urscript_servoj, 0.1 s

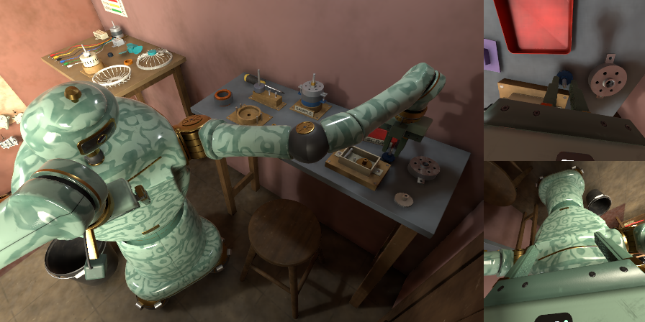R joints 147 11 -80 90 -72 130 -133, 367 3 202, -52 0 -86, -1 -100 0, 110. L joints 129 29 79 57 39 125 -23, 460 702 42, 0 0 -100, 95 31 1, 22. Torso joints 73. Base. Camera 738 112 610, -62 28 -73, 50 86 -10
servoj([2.5697, 0.1867, -1.4020, 1.5738, -1.2651, 2.2745, -2.3159]) # right
rq_move(0) # right
servoj([2.2557, 0.5120, 1.3717, 0.9862, 0.6743, 2.1731, -0.4022]) # left
rq_move(205) # left
set_torso([0.073])
set_base([0.000, 0.000, 0.0000])

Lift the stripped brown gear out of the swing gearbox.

servoj([2.3030, 0.5156, 1.3510, 0.9557, 0.6212, 2.2090, -0.4092]) # left
set_base([0.000, 0.000, 0.0002])
